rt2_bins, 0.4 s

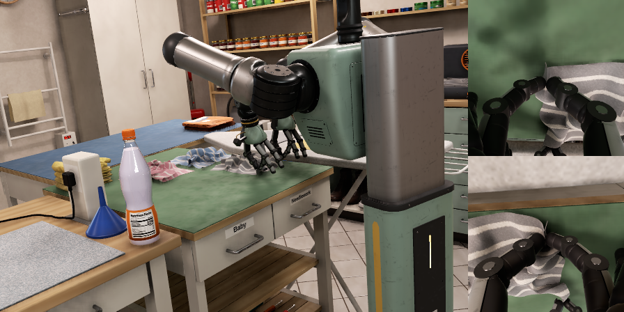R 564 -134 897, -3 14 -99, -96 -26 0, 0, tips 0 -10 145, 23 84 142, 0 7 147, -23 84 142. L 500 21 898, 5 -13 -99, 97 26 1, 0, tips 0 9 146, 23 -83 142, 0 -8 148, -23 -84 142. Base. Camera -897 942 1347, 84 -50 -24, -53 -84 -10

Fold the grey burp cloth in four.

0 127 128 131 128 127 128 255 128 128 128 128 128 128 128 128 128 128 128 128 128 129 131 129 128 128 255 128 128 128 128 128 128 128 128 128 128 128 128 128 128 128
